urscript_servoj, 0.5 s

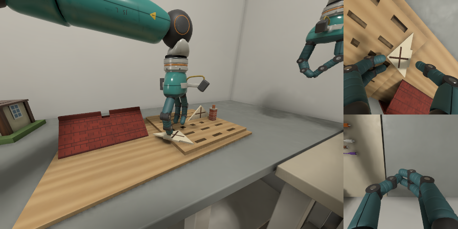R joints 84 95 -42 75 95 -102 -15, 507 -535 202, 2 1 -100, 94 33 3, 0, tips 0 -5 144, 12 4 146, -12 4 146. L joints 116 27 -82 83 -89 83 -130, 488 -72 53, 1 0 -100, -86 51 -1, 61, tips 0 40 138, 12 -38 139, -12 -38 139. Torso joints 380. Base. Head -9 18. Camera 187 -15 187, 94 -15 -31, -16 -99 0
servoj([1.4598, 1.6570, -0.7320, 1.3100, 1.6657, -1.7803, -0.2574]) # right
rq_move(255) # right
set_thumb([0.000, -0.005, 0.144]) # right
set_index([0.012, 0.004, 0.146]) # right
set_middle([-0.012, 0.004, 0.146]) # right
servoj([2.0278, 0.4662, -1.4334, 1.4478, -1.5475, 1.4461, -2.2637]) # left
rq_move(132) # left
set_thumb([0.000, 0.040, 0.138]) # left
set_index([0.012, -0.038, 0.139]) # left
set_middle([-0.012, -0.038, 0.139]) # left
set_torso([0.380])
set_base([0.000, 0.000, 0.0000])
set_head([-0.1577, 0.3141])

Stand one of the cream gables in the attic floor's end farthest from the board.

set_thumb([0.000, -0.004, 0.144]) # right
set_index([0.012, 0.002, 0.145]) # right
set_middle([-0.012, 0.003, 0.146]) # right
servoj([2.0209, 0.4724, -1.4341, 1.4546, -1.5537, 1.4396, -2.3225]) # left
set_thumb([0.000, 0.040, 0.139]) # left
set_base([0.000, 0.000, 0.0001])
set_head([-0.1604, 0.3141])
